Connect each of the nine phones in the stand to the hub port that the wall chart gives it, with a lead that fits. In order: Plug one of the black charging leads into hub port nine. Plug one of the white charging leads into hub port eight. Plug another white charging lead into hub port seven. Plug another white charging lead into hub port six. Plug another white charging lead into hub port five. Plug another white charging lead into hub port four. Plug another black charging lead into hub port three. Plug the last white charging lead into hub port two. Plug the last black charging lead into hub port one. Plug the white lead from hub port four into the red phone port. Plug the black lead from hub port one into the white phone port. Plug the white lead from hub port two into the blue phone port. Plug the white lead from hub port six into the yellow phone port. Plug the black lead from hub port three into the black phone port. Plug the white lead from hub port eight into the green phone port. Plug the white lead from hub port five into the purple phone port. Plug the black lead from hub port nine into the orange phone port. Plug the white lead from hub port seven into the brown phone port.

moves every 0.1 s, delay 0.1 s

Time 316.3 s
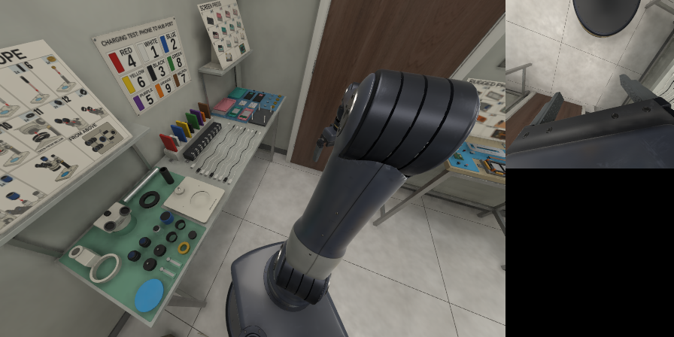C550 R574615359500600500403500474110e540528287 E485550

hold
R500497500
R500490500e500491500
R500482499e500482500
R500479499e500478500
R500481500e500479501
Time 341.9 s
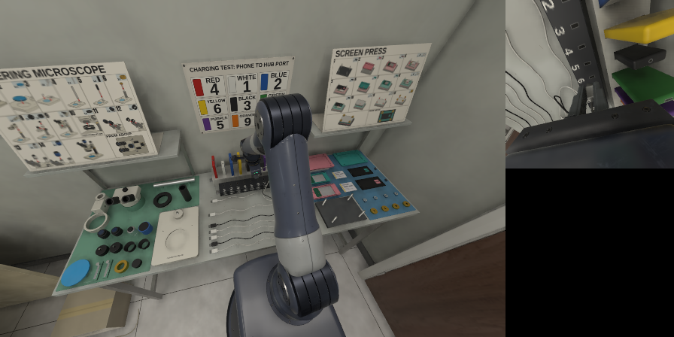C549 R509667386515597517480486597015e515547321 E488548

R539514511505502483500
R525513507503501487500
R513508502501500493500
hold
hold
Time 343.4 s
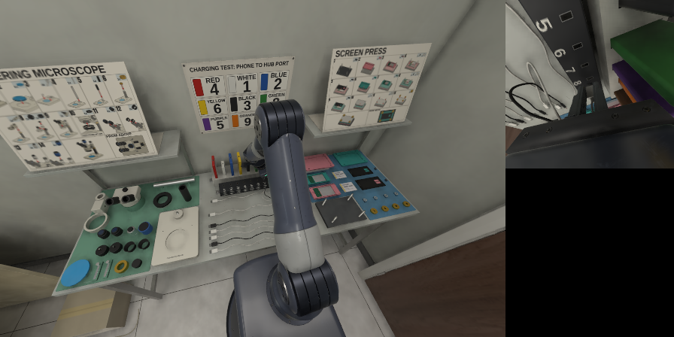C549 R524673391538590522478485597015e515553328 E488548

R500506504500501499500
R500506503
R500506500
R500508499
R500511499
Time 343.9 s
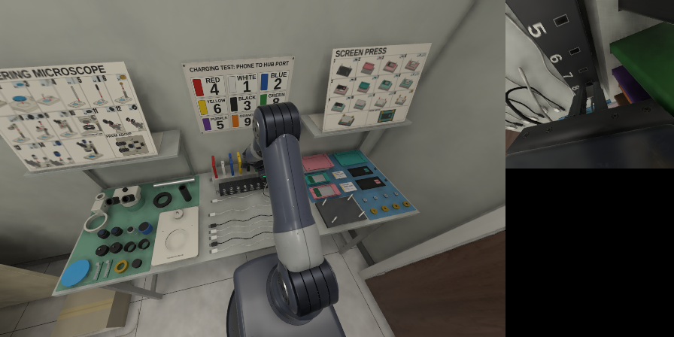C549 R523676392539590522479485597015e514556330 E488548

R501510499
hold
R501504500
R501499499
R501498499
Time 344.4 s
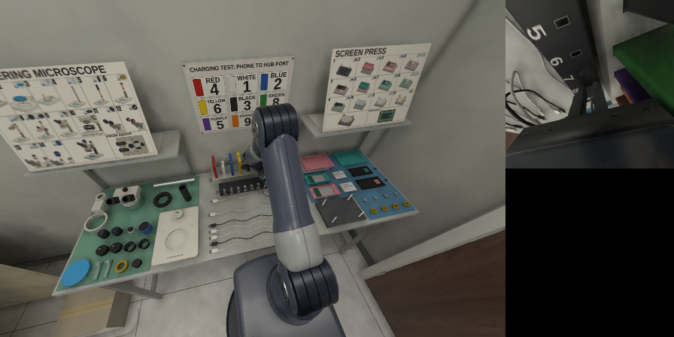C549 R523677392539589522479485597015e514557331 E488548

hold
hold
R501498500500500500510
R501498500500500500503
R503492499
R506481499
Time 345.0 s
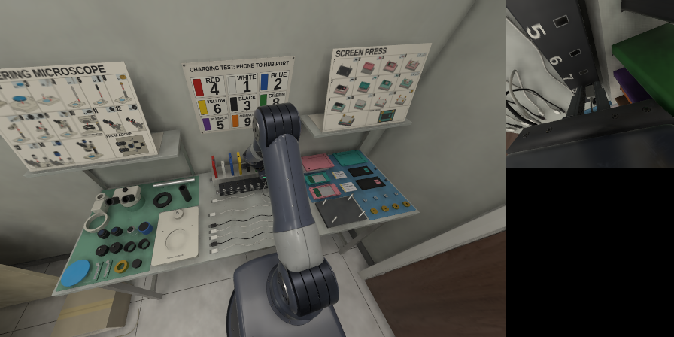C549 R524677392538590522479486597018e514557331 E488548

R509478497
R509487494
R506498494
R502505497
R501509500
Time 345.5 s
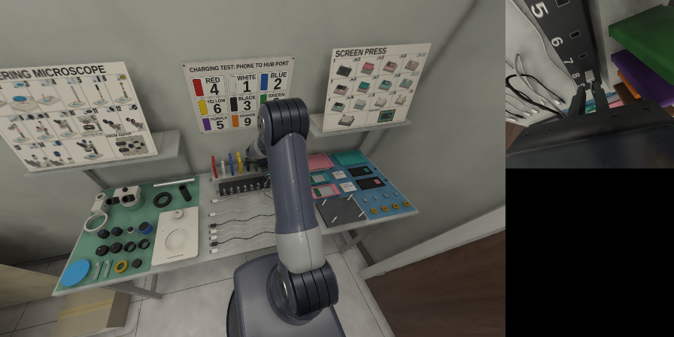C549 R527670390538590522479485597018e517552327 E488548

R500509502
R500508503
R501507503
R501506502
hold
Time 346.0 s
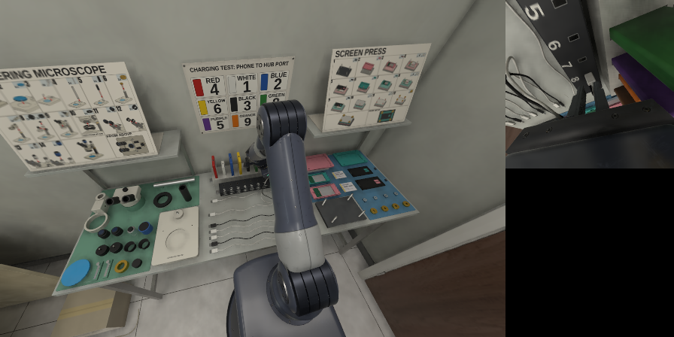C549 R527673392539590522479485597017e517554329 E488548

R501507501
hold
hold
R501500501500500500505
R500493500500500501500
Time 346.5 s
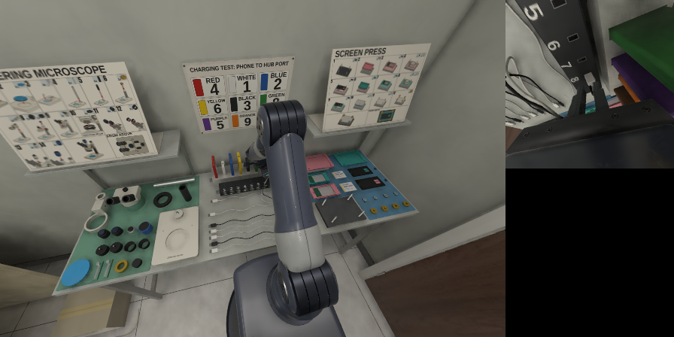C549 R527673392539590522479485597017e516554329 E488548

R490490497498500507500
R480488492497500512500
R478489486497499512500
R479491479497499510500
R470496475496499510500
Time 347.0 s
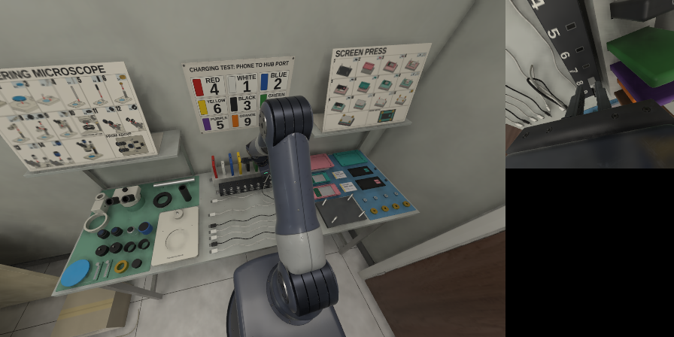C549 R520668389526595519481486597022e518549324 E488548

R457500474495499512500
R449505476494499513500
R446508479494499513500
R445509480494498514500
R444510480494498514500
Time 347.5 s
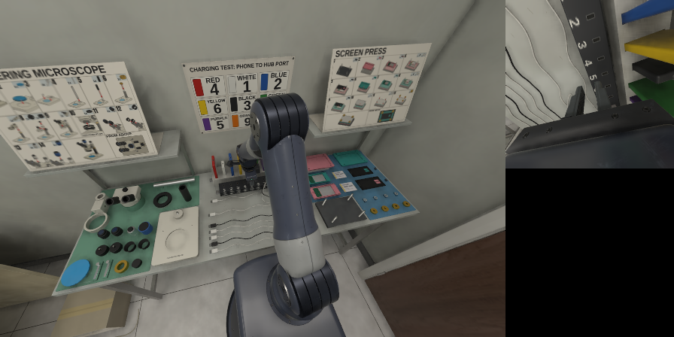C549 R496669376505599510481491598022e512546319 E488548

R445510480494499514500
R445510480494499514500
R448512483494499514500
R453514486495499514500
R466513490496499511500
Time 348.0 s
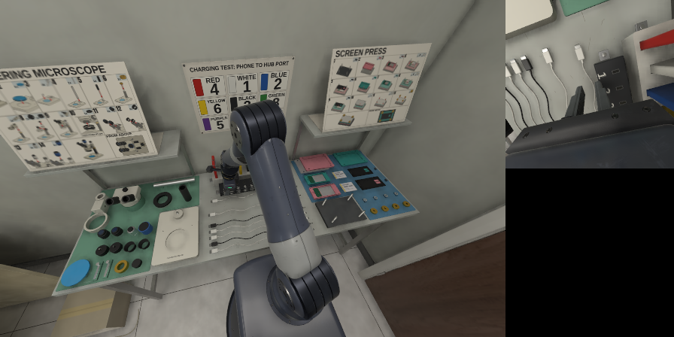C549 R466675365479598499480497598022e503551321 E488548

R478510494497499508500
R489505497498499505500
hold
hold
hold
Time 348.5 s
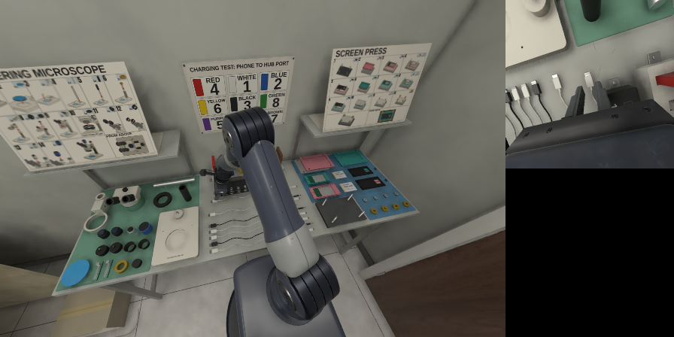C549 R455680362468594494479499598022e499556323 E488548

hold
hold
R501499500
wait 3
R495511498500501501500
R489521496500502501500
R490521496
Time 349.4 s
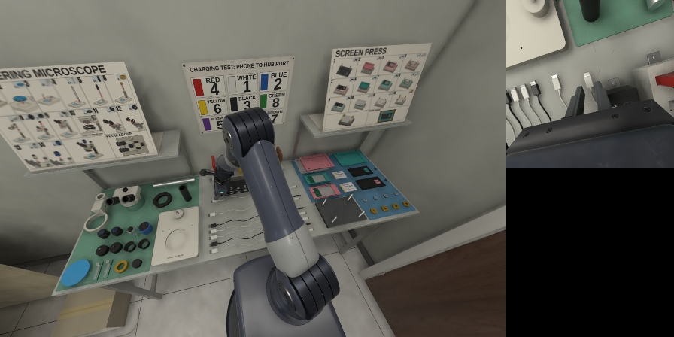C549 R454682363467594494480499598022e498557324 E488548

R493515497
R497507499
hold
hold
hold
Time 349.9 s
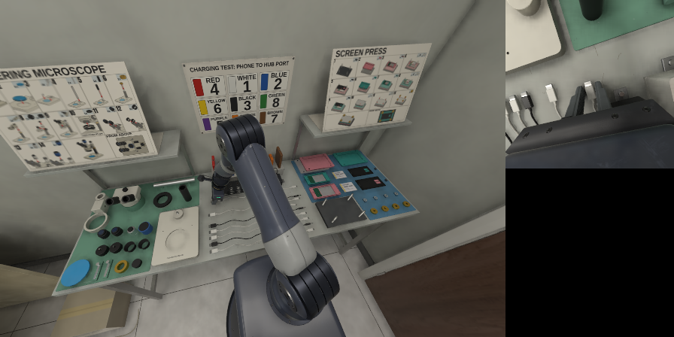C549 R450689361467594494481499598022e494562327 E488548

R503499492500500500495
R504500485499500501500
R505499483499500505500
R505499486498500510500
R505499490496500517500
